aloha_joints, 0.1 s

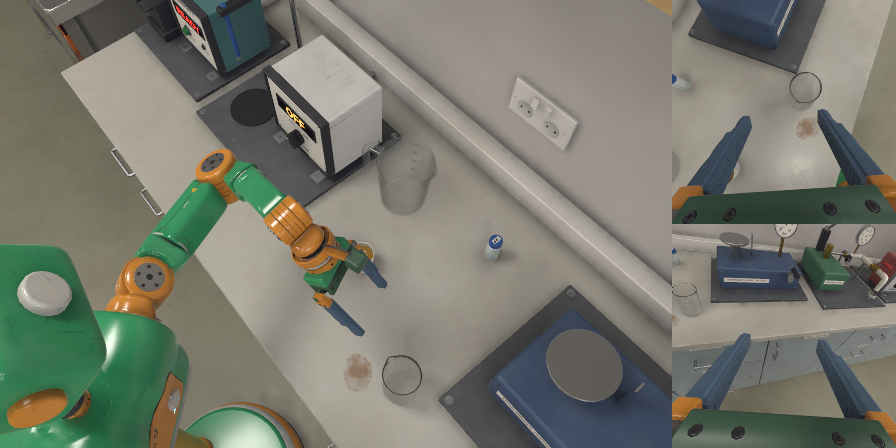R joints -18 54 75 142 -81 88 -3, 324 -261 306, 81 32 -50, 44 -89 13, 80. L joints 59 75 -36 124 -96 85 26, 395 228 225, 49 -19 -85, -33 -94 2, 80. Torso joints 795. Camera 443 -91 1107, -12 46 -88, 99 12 -7
[1.036, 1.305, -0.625, 2.160, -1.675, 1.487, 0.446, 1.00, -0.316, 0.942, 1.301, 2.478, -1.405, 1.537, -0.054, 1.00, 0.795]

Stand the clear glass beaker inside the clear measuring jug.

[1.063, 1.142, -0.789, 2.191, -1.890, 1.444, 0.585, 1.00, -0.317, 0.933, 1.302, 2.481, -1.405, 1.538, -0.059, 1.00, 0.797]
